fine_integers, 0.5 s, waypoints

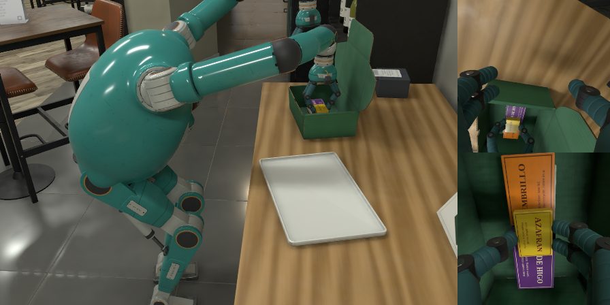R 578 -5 837, 0 -2 -100, -100 -5 0, 35, tips 0 -26 145, 12 27 146, -12 27 146. L 574 224 956, 7 -5 -100, 98 21 6, 78, tips 0 48 146, 12 -47 147, -12 -47 147. Base. Camera 250 -1407 1487, 1 86 -50, 100 -3 -3
57821,-458,83668,22637,-21606,229,3525,0,-2570,14489,1151,2651,14631,-1152,2680,14626,57420,22399,95604,19191,23710,50,7846,0,4829,14559,1152,-4731,14666,-1151,-4724,14678,0,0,0

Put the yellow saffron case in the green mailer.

57829,-483,83685,22655,-21615,234,5179,0,-3488,14507,1152,3476,14641,-1151,3492,14636,57399,22458,95601,19182,23707,45,7871,0,4854,14557,1151,-4730,14662,-1151,-4762,14677,-3,-2,2
